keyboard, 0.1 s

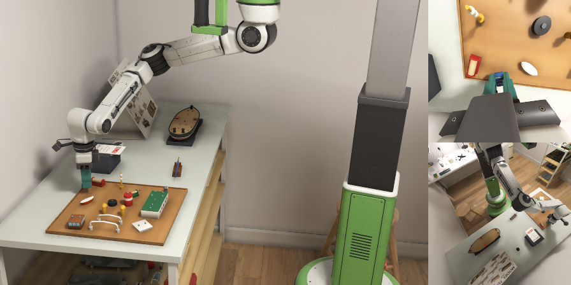R -415 805 1547, 0 100 0, 18 0 -98, 18. Base. Camera 1692, 1 39 92, 100 -2 0

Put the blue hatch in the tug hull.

> d7 r17 w10 x3
